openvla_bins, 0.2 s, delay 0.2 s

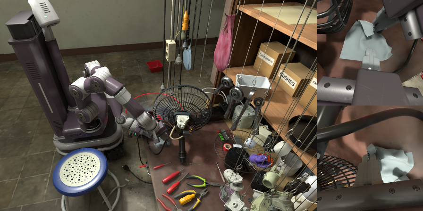R 45 190 1135, 52 56 64, -79 59 13, 2. L -24 187 1178, 87 50 6, -30 61 -73, 0. Camera 915, 0 -77 -64

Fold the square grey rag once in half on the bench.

128 128 128 128 128 128 0 128 128 128 128 128 128 0
